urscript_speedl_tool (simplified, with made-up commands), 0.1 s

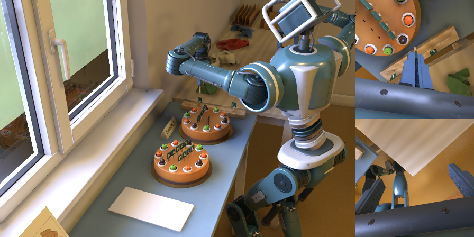R 520 766 1946, 0 100 0, 78 0 62, 110. L 95 877 1796, 0 100 1, -38 -1 92, 3. Base. Camera 1070, -1 51 86, 100 1 0

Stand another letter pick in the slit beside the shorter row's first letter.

right: speedl(in_tool([0.000, 0.000, 0.000, 0.00, 0.00, 0.00]), a=5)
right: rq_move(0)
left: speedl(in_tool([0.050, -0.209, 0.001, 0.00, 0.00, -1.11]), a=5)
left: rq_move(255)
set_base([0.000, 0.000, 0.00])
